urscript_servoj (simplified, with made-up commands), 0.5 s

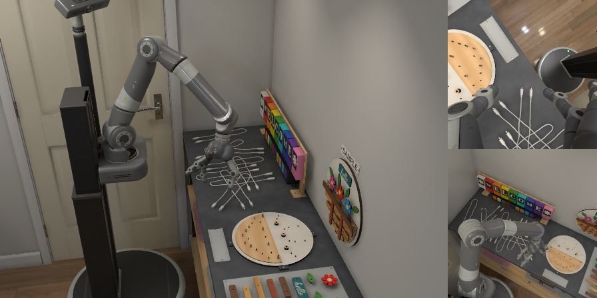R joints -20 22 -50 116 -15 61 172, 443 -238 1019, -16 -22 -96, -80 61 0, 90, tips 0 -61 176, 30 123 158, 0 53 179, -30 123 158. Torso joints 764. Base. Camera 215 -1890 2144, 13 85 -50, 99 -16 -1
servoj([-0.3513, 0.3820, -0.8669, 2.0174, -0.2703, 1.0712, 3.0068])
rq_move(104)
set_thumb([0.000, -0.061, 0.176])
set_index([0.030, 0.123, 0.158])
set_middle([0.000, 0.053, 0.179])
set_ring([-0.030, 0.123, 0.158])
set_torso([0.764])
set_base([0.000, 0.000, 0.0000])

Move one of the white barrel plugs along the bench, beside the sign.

servoj([-0.7748, 0.4957, -0.9695, 2.0527, -0.2369, 0.9957, 3.0174])
rq_move(100)
set_thumb([0.000, -0.059, 0.176])
set_index([0.030, 0.125, 0.157])
set_middle([0.000, 0.057, 0.178])
set_ring([-0.030, 0.125, 0.157])
set_base([0.000, 0.000, 0.0001])
